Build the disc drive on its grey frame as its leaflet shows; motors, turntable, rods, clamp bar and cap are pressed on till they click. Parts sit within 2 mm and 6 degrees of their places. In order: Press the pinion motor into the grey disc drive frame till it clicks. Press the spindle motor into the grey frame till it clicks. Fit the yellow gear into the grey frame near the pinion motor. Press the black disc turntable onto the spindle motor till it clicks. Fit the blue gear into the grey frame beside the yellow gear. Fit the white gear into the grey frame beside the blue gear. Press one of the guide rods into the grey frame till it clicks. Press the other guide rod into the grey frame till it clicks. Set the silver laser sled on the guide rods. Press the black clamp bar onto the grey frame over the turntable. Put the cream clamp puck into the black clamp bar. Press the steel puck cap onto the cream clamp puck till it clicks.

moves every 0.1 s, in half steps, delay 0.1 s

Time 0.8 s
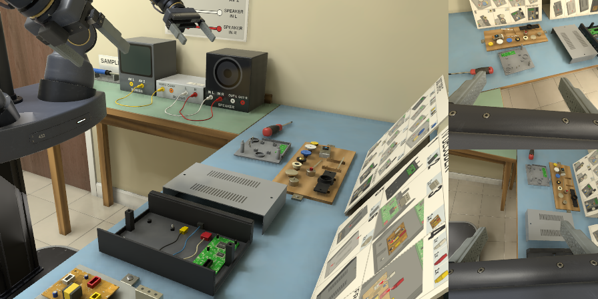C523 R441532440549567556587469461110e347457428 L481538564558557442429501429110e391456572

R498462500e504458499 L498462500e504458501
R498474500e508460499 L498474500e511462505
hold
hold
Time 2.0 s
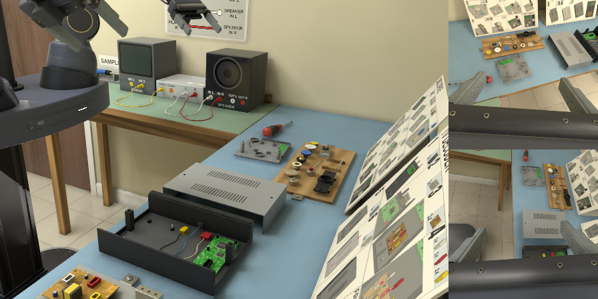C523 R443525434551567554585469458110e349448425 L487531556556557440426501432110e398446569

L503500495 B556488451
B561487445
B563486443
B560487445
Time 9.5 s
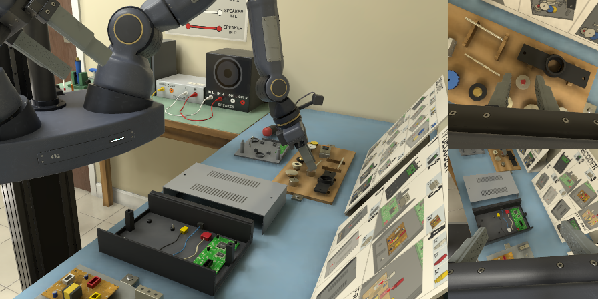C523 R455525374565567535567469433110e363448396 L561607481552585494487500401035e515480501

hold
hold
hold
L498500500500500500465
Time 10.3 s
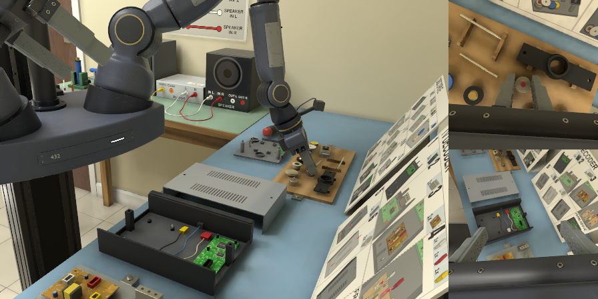C523 R455525374565567535567469433110e363448396 L562609481552585494488501401023e517484502

hold
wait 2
L498478500
L498456500
L496440504500498498500
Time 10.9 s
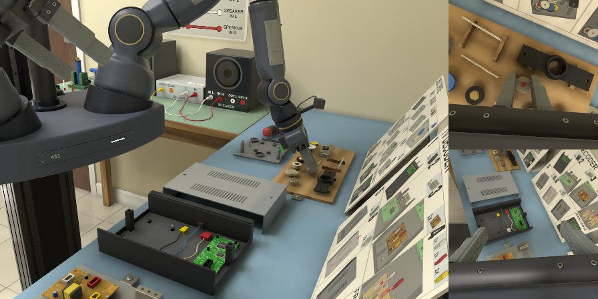C523 R455525374565567535567470433110e363448396 L562606481552585494487500401022e517483502

L491438511500496500500
L480454535500490500500
L466480562500482500500
L450496591500474500500
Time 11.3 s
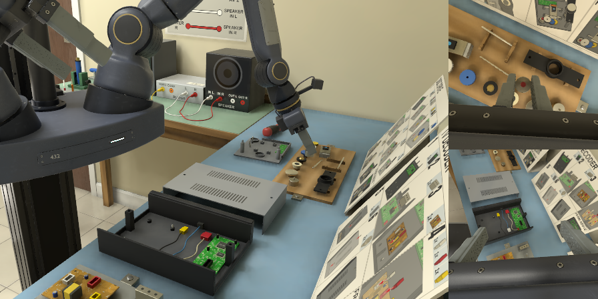C523 R455525373565567535567470433110e363448396 L559596486553585497493501400022e509472503

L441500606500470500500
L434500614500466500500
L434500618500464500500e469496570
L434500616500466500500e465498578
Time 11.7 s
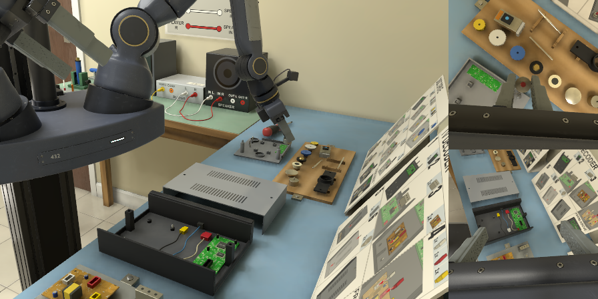C523 R455525374565567535567469433110e363448396 L547596508552585508515500401022e504470515

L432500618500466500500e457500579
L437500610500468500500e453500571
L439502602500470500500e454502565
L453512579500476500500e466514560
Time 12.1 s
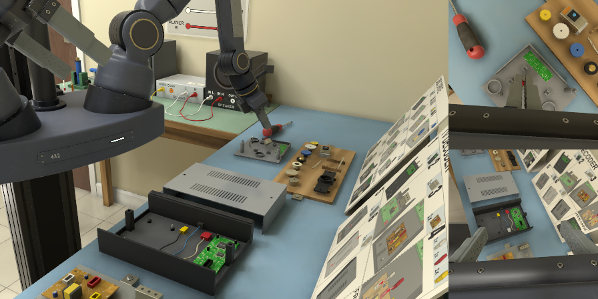C523 R455525374565567535567470433110e364448396 L534596532549585521539500408000e495470531

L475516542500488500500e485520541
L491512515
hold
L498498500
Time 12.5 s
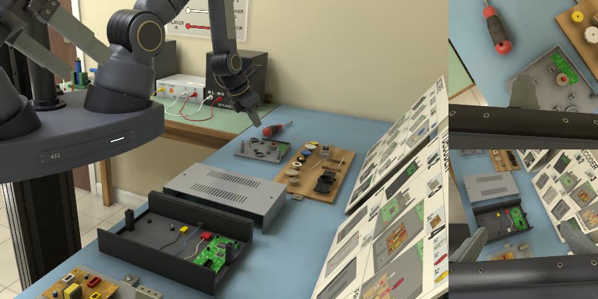C523 R455525374565567535567469433110e364448396 L529599540547585524546500411000e491473540

hold
hold
L507502484500502496535
L518504465500504494500
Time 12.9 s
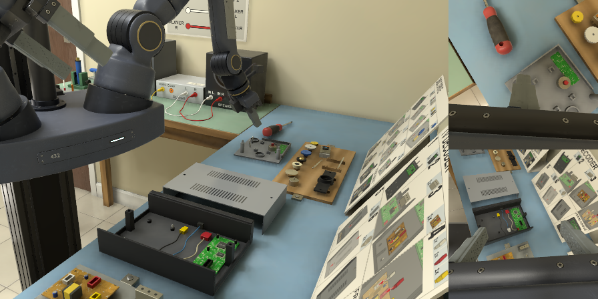C523 R455525374565567535567469433110e364448396 L529599540547585524546500411000e491472539

L532510440501508490500
L541514423503510486500
L535516430501508486500
L523512453501506490500
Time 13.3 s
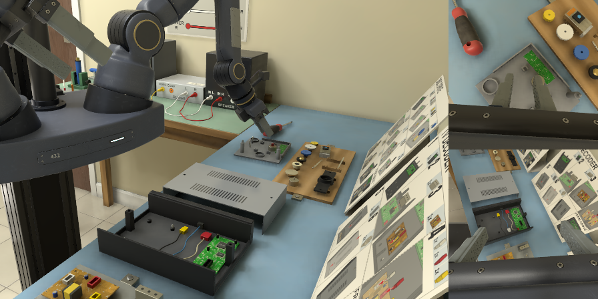C523 R455525374565567535567469433110e364448396 L537601526555581522541498409035e498479539

L512504477
hold
hold
hold
L504516504499500514500
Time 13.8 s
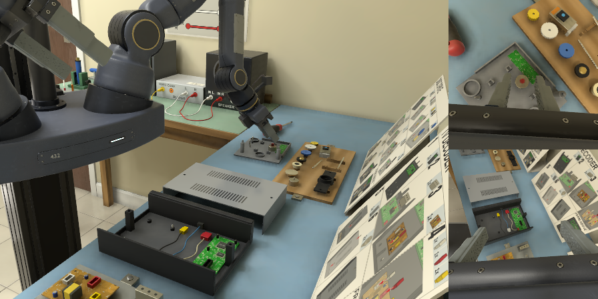C523 R455525374565567535567469433110e364448396 L539603522558579521539496408035e502483538

L510532505496500526500
L512532503497500520500
L506524502
L500512502500500502500
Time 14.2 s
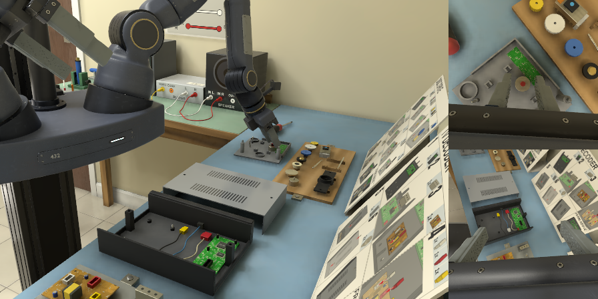C523 R455525374565567535567470433110e364448396 L541608523548585520539500408035e505483535

hold
hold
L498498500500500500465
hold
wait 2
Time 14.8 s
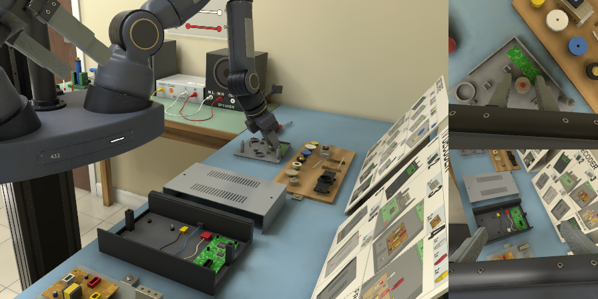C523 R455525374565567535567469433110e364448396 L541609523547586520539500408035e506485535

hold
hold
hold
hold
L498480500
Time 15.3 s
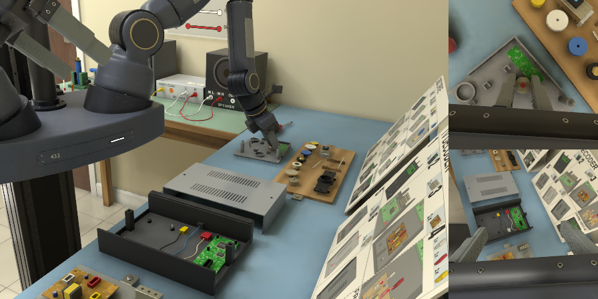C523 R455525374565567535567469433110e364448396 L541609523547586520539500408022e506485535

L498462502
L493454508
L485458519
L467472546
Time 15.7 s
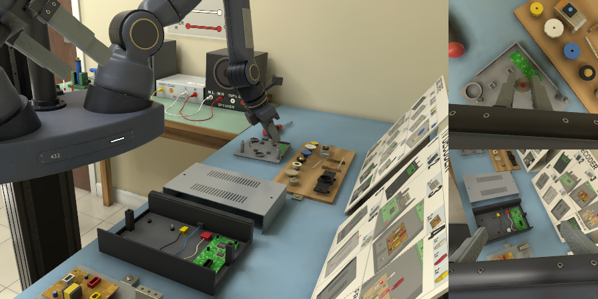C523 R455525374565567535567470433110e364448396 L541602524547586520539500408022e502479533

L453490567
L449502573
L454508565
L469512542
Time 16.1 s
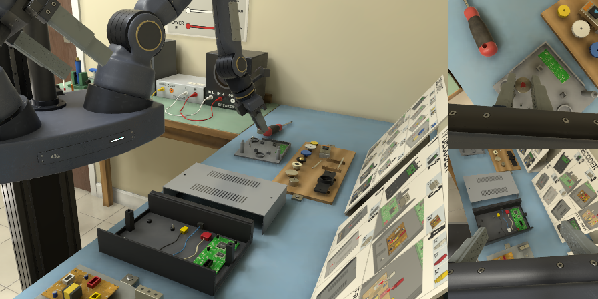C523 R455525374565567535567469433110e364448396 L532601537547586520539500408022e493474539

L485512521
L496506506
hold
hold
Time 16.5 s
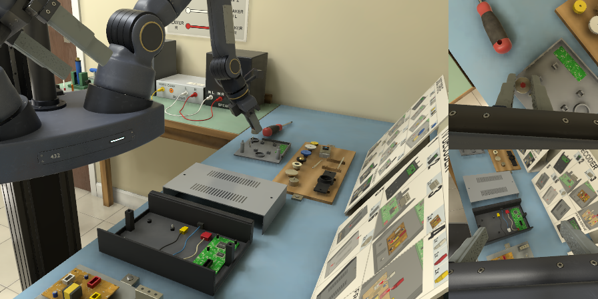C523 R455525374565567535567469433110e364448396 L529603541547586520539500408022e490476544

L498502500
L498506500
L498510500
L498510500
L498510500
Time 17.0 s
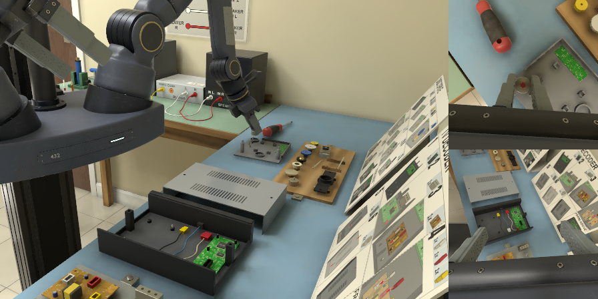C523 R455525374565567535567469433110e364448396 L529604541547586520539500408022e491478545

L498508500
L498510500
L498510500
L498508500
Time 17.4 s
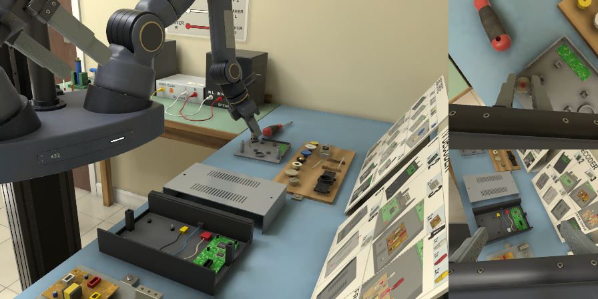C523 R455525374565567535567469433110e364448396 L529607541547586520539500408022e492480546

L498506502
L498506502
L498506500
L498506500
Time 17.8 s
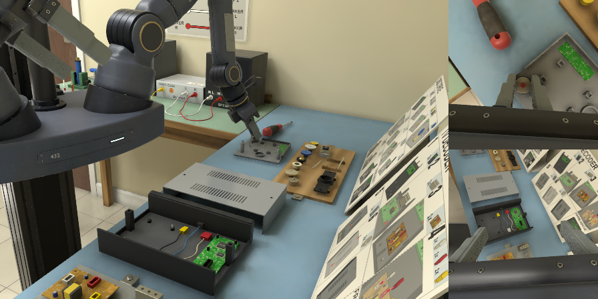C523 R455525374565567535567469433110e364448396 L529609541547586520539500408022e492482548

L498508500
L498508500
L498512500
L500514502
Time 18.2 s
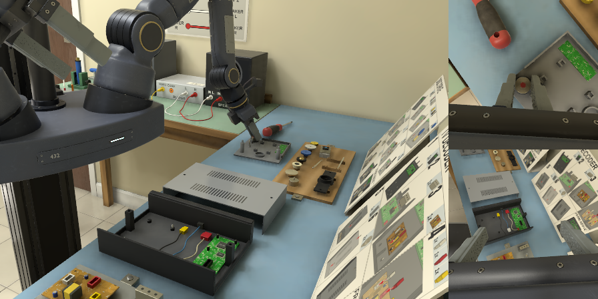C523 R455525374566567535567469433110e364448396 L529609541548586520539500408022e493484548

L500518502
L500520502
L500500502500500500500
L500500500500500502500
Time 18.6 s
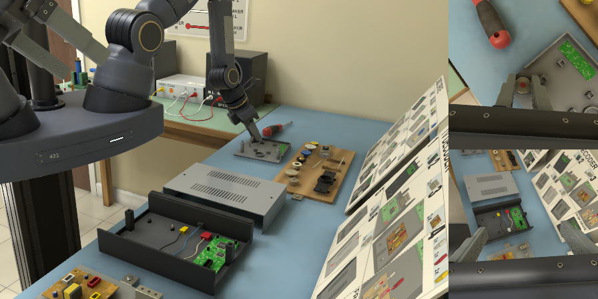C523 R455525373566567535567469433110e364447396 L529610541548585521539500408022e493484549

hold
hold
hold
hold
L498500500498500500510
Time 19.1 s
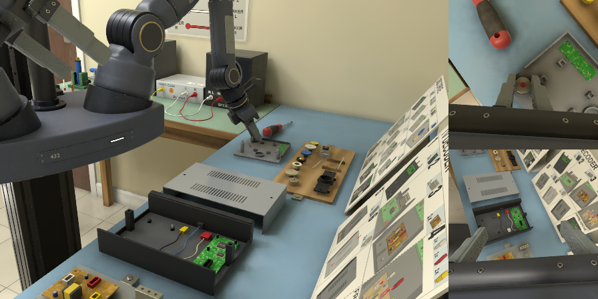C523 R455525374565567535567469433110e364448396 L529610541548586521539501408022e493484548

L498500500498500500508
hold
hold
hold
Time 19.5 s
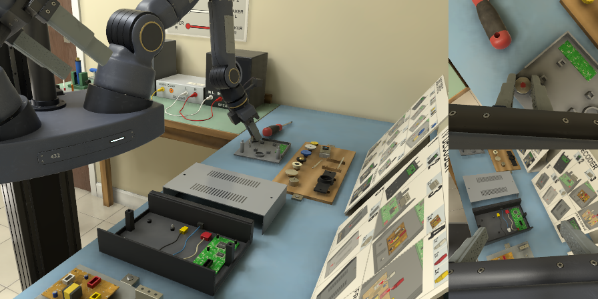C523 R455525374565567535567469433110e364448396 L529610541547586520539500408030e493484548

hold
hold
hold
L498480500
L498462498
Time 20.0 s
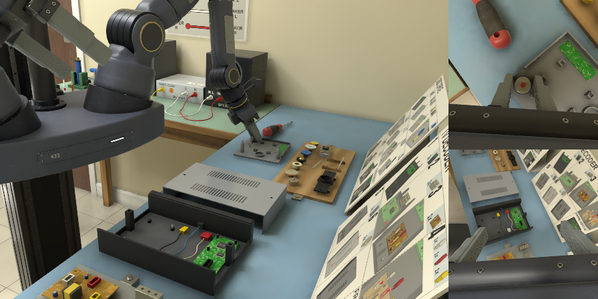C523 R455525374565567535567469433110e364448396 L529610541547586520539500408030e493484548

L501452490500504500500
L504456476500508500504
L514470445500520500500
L520488413500530500500
